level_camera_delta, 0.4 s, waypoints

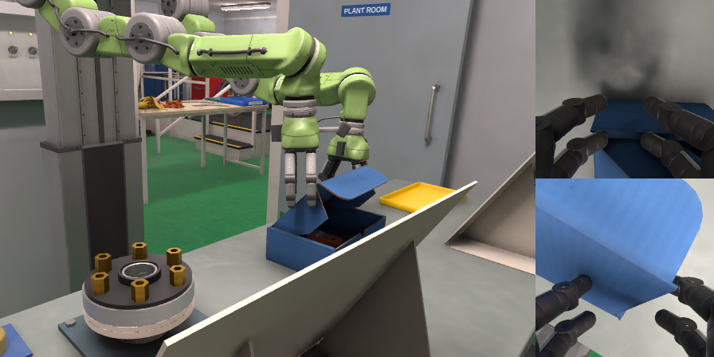R 76 242 760, 9 100 0, -9 0 -100, 55, tips 19 -35 146, 18 36 147, -18 36 147, -18 -35 147. L 192 304 953, -4 100 -6, 80 -1 -60, 30, tips 18 23 146, 18 -23 147, -18 -23 146, -18 23 146. Base. Camera 1269, 1 27 96, 100 -5 0

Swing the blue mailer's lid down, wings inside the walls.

R503504499500500500485t500501500i500493499m500500500r500500500 L496517503502500500500t500499500i500500500m500482504r500506503 B500500500
